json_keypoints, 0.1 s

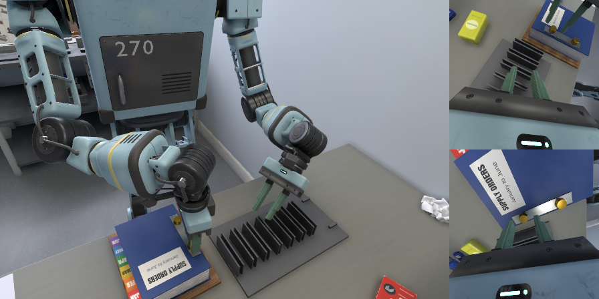R 480 -25 834, 0 -1 -100, -100 5 0, 40. L 476 160 848, 29 -65 -71, -92 -40 0, 30. Base. Camera 852 -145 1385, -71 35 -61, 39 92 7
{"right": {"points": [480.3, -24.4, 954.3, 510.5, -26.6, 834.3, 450.3, -23.8, 834.3]}, "left": {"points": [441.7, 237.6, 933.0, 452.9, 149.7, 848.3, 498.9, 169.7, 848.5]}, "base": [0.0, 0.0, 0.000]}

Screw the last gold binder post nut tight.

{"right": {"points": [472.5, -29.7, 979.1, 508.1, -22.6, 860.8, 449.2, -35.0, 857.7]}, "left": {"points": [441.8, 237.6, 933.1, 453.1, 149.8, 848.4, 499.1, 169.8, 848.5]}, "base": [-0.1, 0.0, 0.000]}
